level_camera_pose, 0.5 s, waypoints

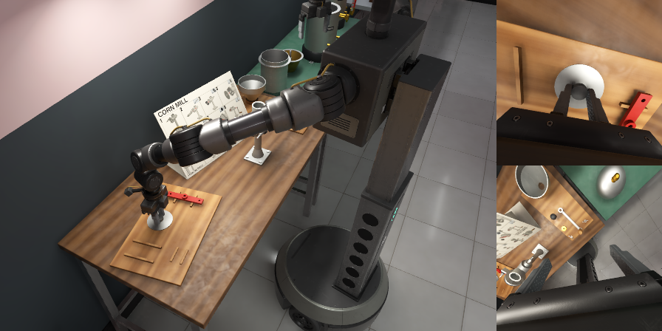R 262 712 1522, 0 100 0, 87 0 49, 110. L -332 1122 896, 0 100 0, 29 0 96, 28. Base. Camera 1155, 0 69 72, 100 1 0
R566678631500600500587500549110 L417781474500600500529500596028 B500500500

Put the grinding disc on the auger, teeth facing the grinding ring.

L421768477504600508530491595017
